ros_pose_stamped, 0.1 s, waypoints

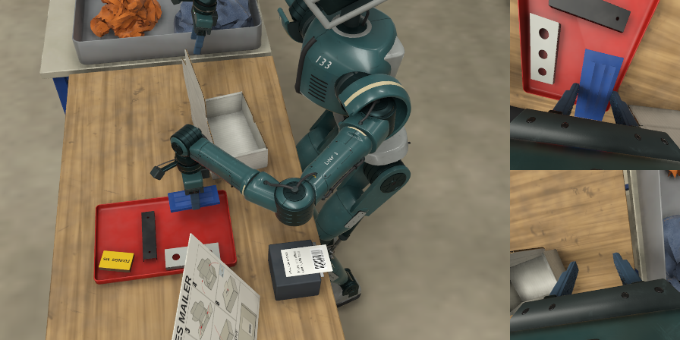R 364 -356 978, 26 -2 -97, -12 -99 -1, 65. L 495 158 897, 0 1 -100, -8 -100 -1, 58. Base. Camera 614 1096 2112, -19 -61 -77, -96 29 0
right_pose: {position: {x: 0.3639, y: -0.3561, z: 0.9783}, orientation: {x: 0.990, y: -0.059, z: 0.130, w: 0.003}}
right_gripper: {position: 0.0647}
left_pose: {position: {x: 0.4953, y: 0.1581, z: 0.8968}, orientation: {x: -0.999, y: 0.039, z: 0.000, w: 0.004}}
left_gripper: {position: 0.0577}
base: {forward: 0.0000, left: 0.0000, turn_left: 0.000}

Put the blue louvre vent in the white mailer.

right_pose: {position: {x: 0.3637, y: -0.3557, z: 0.9786}, orientation: {x: 0.990, y: -0.059, z: 0.130, w: 0.003}}
left_pose: {position: {x: 0.4673, y: 0.1732, z: 0.9153}, orientation: {x: -1.000, y: -0.006, z: 0.001, w: 0.004}}
left_gripper: {position: 0.0458}
base: {forward: -0.0004, left: -0.0004, turn_left: 0.000}
